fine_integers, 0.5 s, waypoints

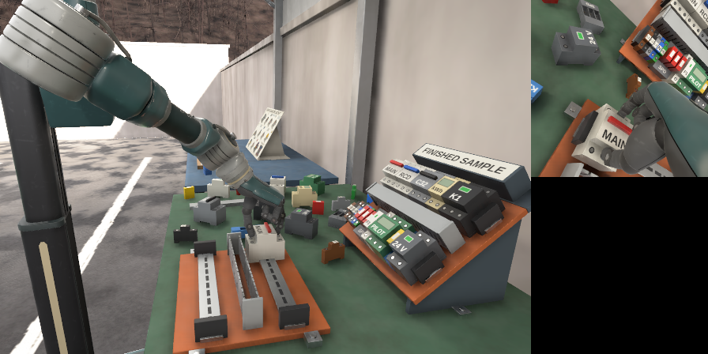R 402 -351 78, 0 -2 -100, 99 -16 0, 29, tips 16 15 124, 16 74 125, 6 45 62, -10 42 56, -22 42 51. Base. Camera 153 -981 390, 35 90 -27, 93 -37 0
40248,-35098,7772,23809,20333,-219,2910,1564,1534,12437,1552,7361,12519,606,4526,6229,-990,4235,5597,-2178,4186,5078,0,0,0

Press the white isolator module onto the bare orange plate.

45764,-32852,13030,25343,18366,-190,5123,1548,-111,12442,1544,9217,12523,606,4356,7025,-988,4030,6031,-2131,4020,5561,-8,-3,-4
